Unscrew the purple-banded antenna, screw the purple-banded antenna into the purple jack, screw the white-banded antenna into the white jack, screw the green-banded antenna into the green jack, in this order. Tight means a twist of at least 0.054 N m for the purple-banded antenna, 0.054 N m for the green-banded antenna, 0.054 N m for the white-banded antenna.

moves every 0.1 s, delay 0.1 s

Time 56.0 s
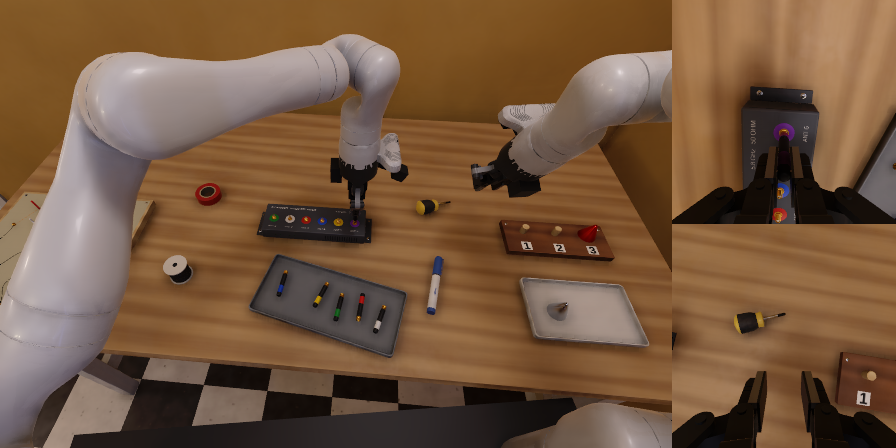C552 R571621369496590544600500508027e582506268 L508645373500600500493500400009e451547321

L500500500500527500500
L500500500500527500500
L500500500500526500500
L500500500499526500500
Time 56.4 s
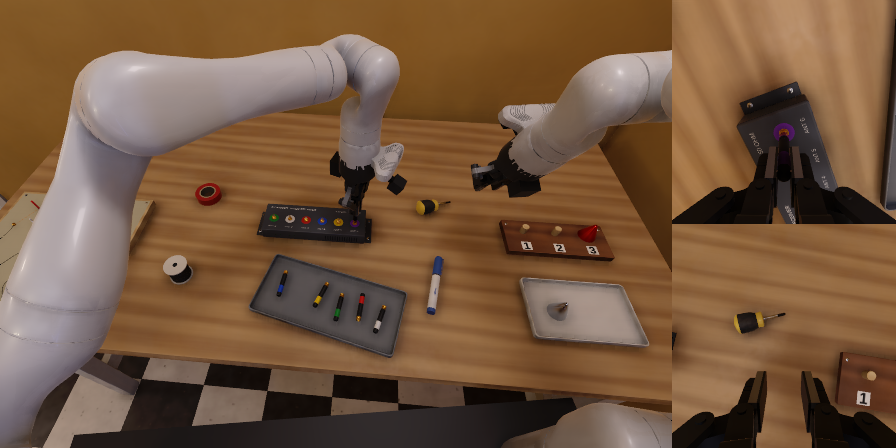C552 R571621369496590544600500508027e582506268 L508645373500600500453500412009e449548323

L500500500499527500500
L500500500500527500500
L500500500500527500500
L500500500500527500500e493507508
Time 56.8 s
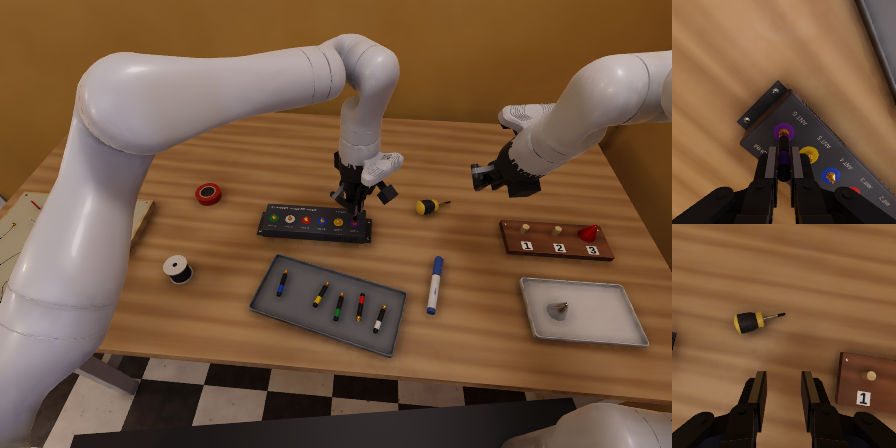C552 R571621369496590544600500508027e582506268 L508645373500600500421500439009e448549325

L500500500500528500500e488512513
L500500500500531500500e486516516
L500500500499532500500e487519517
L500500500499532500500e488521517
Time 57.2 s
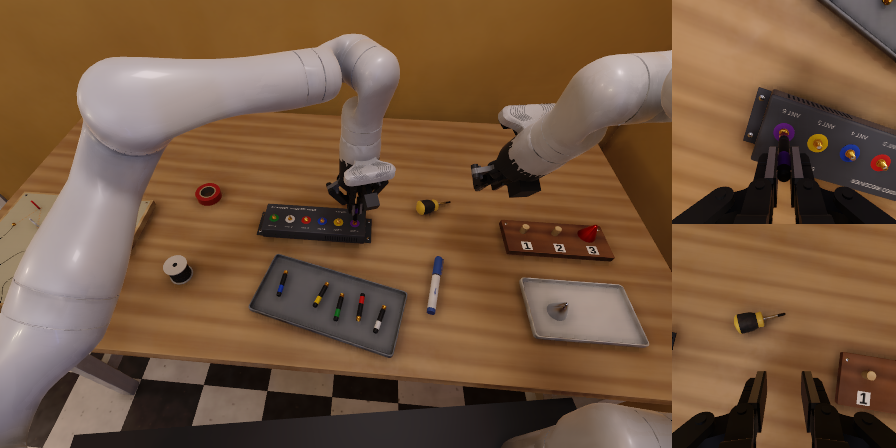C552 R571621369496590544600500508027e582506268 L508645373500600500402500481009e443554330

L500500500499531500500e489521515
L500500500499530500500e491522514
L500499500499526500500e494520512
L500498500499515500500
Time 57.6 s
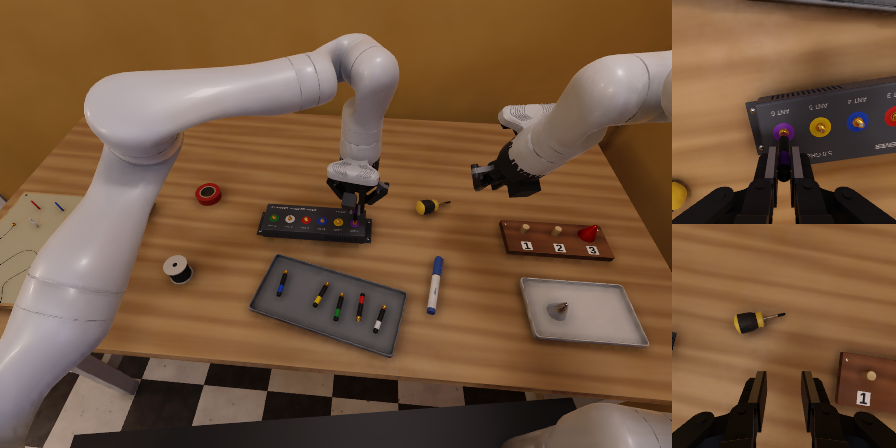C552 R571621369496589544600500508027e582506268 L508645373500600500404500529009e439563337

L500497500
L500497500500500500500
hold
hold
